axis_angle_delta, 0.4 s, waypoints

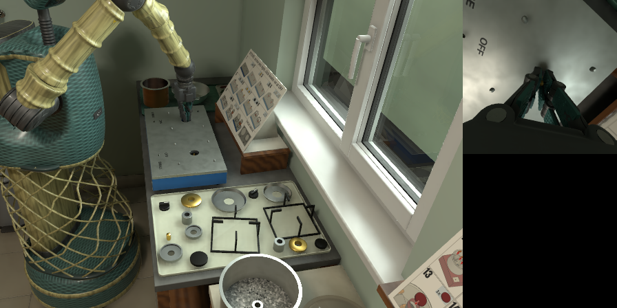R 471 257 107, 0 1 -100, 75 67 0, 7. Base. Camera 982 -1244 1006, -16 81 -57, 97 23 5

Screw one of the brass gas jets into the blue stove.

position: -0.1 0.0 0.0; rotation: 0.01 0.00 1.00 43.4; gripper: 2.2
base: 0.0 0.0 0.0
